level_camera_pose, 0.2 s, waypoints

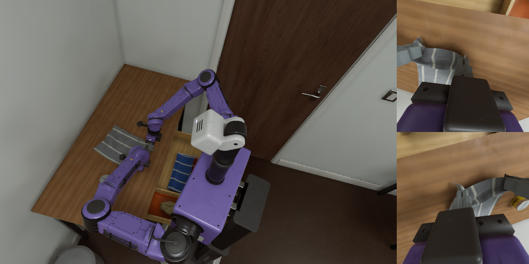R -109 1186 689, -12 97 -21, -23 -23 -95, 3. L -140 1185 570, 0 97 23, -26 22 -94, 2. Base. Camera 1365, 11 82 56, 99 -14 0
R473796422488597479477477405003 L465796392500597523474522406002 B500500500

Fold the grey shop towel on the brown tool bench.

R479802421492597479477478405001 L472802391503597522475522406000
